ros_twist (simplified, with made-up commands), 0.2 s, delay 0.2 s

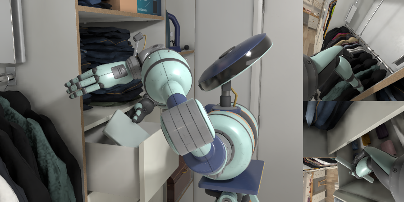R 367 73 -10, -27 94 -19, 74 8 -67, 2, tips 15 38 124, 21 54 125, 4 56 125, -13 52 121. L 386 345 161, 89 -18 -41, -19 -98 1, 96, tips 15 12 123, 21 -106 124, 4 -106 125, -13 -107 122. Camera -152 1202 291, 36 -92 -18, -93 -36 -1

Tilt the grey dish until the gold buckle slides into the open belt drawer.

right_twist: {linear: {x: 0.000, y: -0.001, z: -0.003}, angular: {x: 0.00, y: 0.00, z: 0.00}}
right_gripper: {position: 0.000}
right_thumb: {thumb_x: 0.000, thumb_y: 0.000, thumb_z: 0.000}
right_index: {index_x: 0.000, index_y: 0.000, index_z: 0.000}
right_middle: {middle_x: 0.000, middle_y: 0.000, middle_z: 0.000}
right_ring: {ring_x: 0.000, ring_y: 0.000, ring_z: 0.000}
left_twist: {linear: {x: 0.000, y: 0.000, z: 0.000}, angular: {x: 0.00, y: 0.00, z: 0.00}}
left_gripper: {position: 0.096}
left_thumb: {thumb_x: 0.000, thumb_y: 0.000, thumb_z: 0.000}
left_index: {index_x: 0.000, index_y: 0.000, index_z: 0.000}
left_middle: {middle_x: 0.000, middle_y: 0.000, middle_z: 0.000}
left_ring: {ring_x: 0.000, ring_y: 0.000, ring_z: 0.000}
